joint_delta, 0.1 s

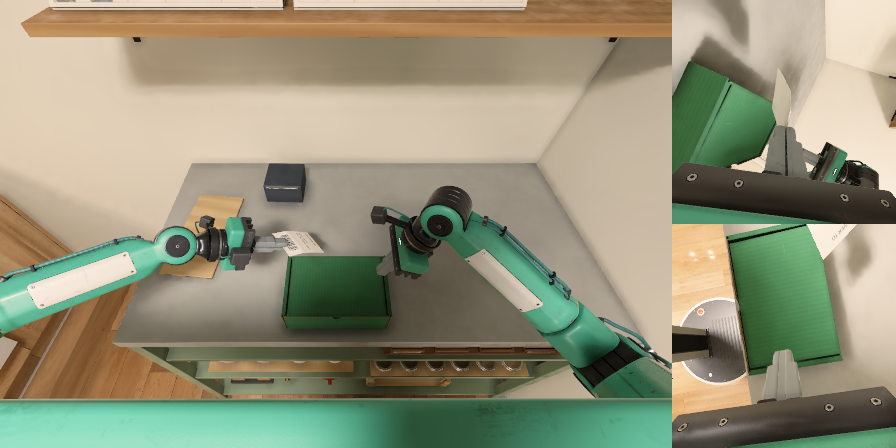R joints 27 32 -40 121 58 -96 148, 458 -102 1019, 2 39 -92, 100 -1 1, 0. L joints 40 59 -69 114 100 -22 50, 514 124 1032, 31 -84 -44, 27 -37 89, 0. Torso joints 808. Base. Head 0 52. Camera 130 1 1593, 62 0 -79, 0 -100 0

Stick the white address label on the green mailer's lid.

R500500500499500500500500 L484490529499587418383500
